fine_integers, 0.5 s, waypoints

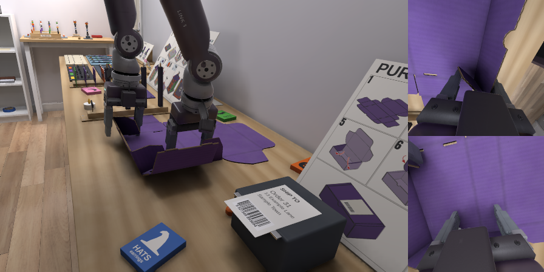R 513 -37 18, 0 26 -97, 100 1 0, 80. L 384 100 25, -11 0 -99, -99 -2 11, 64. Base. Camera 267 -588 318, 42 81 -40, 90 -44 6
51254,-3739,1777,-20704,-20943,-2745,8049,38438,9964,2535,21830,-21458,-1264,6397,0,0,0

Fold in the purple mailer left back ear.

51162,-3799,640,-20762,-20965,-2859,8042,38699,14484,2541,21809,-21446,-1293,6393,-13,6,2
